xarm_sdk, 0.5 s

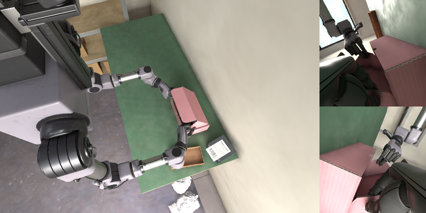R 503 -113 121, 93 25 -26, -24 97 7, 0, tips 15 40 124, 21 52 126, 5 54 125, -12 43 56, -28 40 50. L 502 115 121, 94 -24 -25, 23 97 -8, 0, tips 15 -38 124, 21 -50 125, 5 -52 125, -12 -43 55, -28 -40 51. Base. Camera 255 -382 1057, 10 43 -90, 96 -29 -3
right.set_servo_cartesian([502.6, -112.8, 120.9, 164.7, 74.7, 178.9])
right.set_gripper_position(0)
right.move_thumb(14.9, 40.5, 123.8)
right.move_index(20.9, 52.5, 125.9)
right.move_middle(5.0, 53.5, 124.9)
right.move_ring(-11.8, 42.7, 55.7)
right.move_little(-27.8, 40.4, 50.4)
left.set_servo_cartesian([502.1, 115.1, 121.3, -163.3, 74.7, -177.0])
left.set_gripper_position(0)
left.move_thumb(14.7, -38.3, 123.9)
left.move_index(20.7, -50.4, 125.4)
left.move_middle(5.0, -51.6, 125.1)
left.move_ring(-11.8, -42.6, 55.3)
left.move_little(-27.8, -40.4, 50.7)
base.move(0.0, 0.0, 0.0)

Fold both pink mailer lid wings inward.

right.set_servo_cartesian([502.3, -112.5, 119.5, 164.8, 74.3, 179.1])
right.move_thumb(18.2, 58.9, 116.4)
right.move_index(19.9, 39.5, 120.4)
right.move_middle(5.0, 45.3, 120.9)
right.move_ring(-11.6, 42.3, 56.1)
right.move_little(-27.6, 40.4, 50.4)
left.set_servo_cartesian([501.2, 115.6, 121.2, -165.1, 74.8, -178.3])
left.move_thumb(15.3, -41.8, 122.9)
left.move_index(20.7, -47.9, 124.4)
left.move_middle(5.0, -49.6, 125.1)
left.move_ring(-11.6, -42.7, 55.3)
left.move_little(-27.5, -40.1, 50.9)
base.move(0.0, -0.1, 0.0)
